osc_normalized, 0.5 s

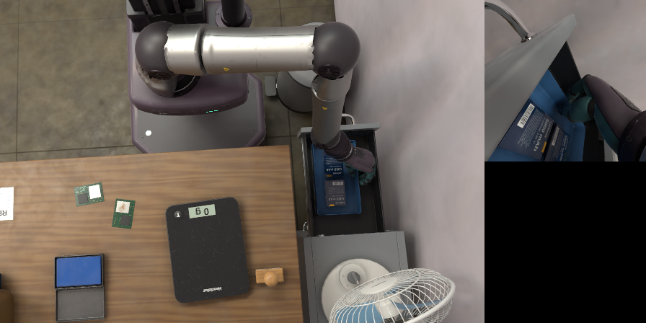R 305 497 21, 50 4 -87, 0 100 4, 3, tips 15 39 125, 21 54 126, 4 61 125, -13 58 122, -28 54 109. Camera 422 145 1250, -14 1 -99, 6 100 0

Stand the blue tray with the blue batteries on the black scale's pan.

[0.003, -0.011, 0.128, -0.346, -0.008, 0.036, 1.00, 0.010, 0.080, -0.035, -0.004, -0.051, -0.023, 0.000, -0.022, -0.007, -0.001, -0.011, -0.003, 0.000, 0.000, 0.000]
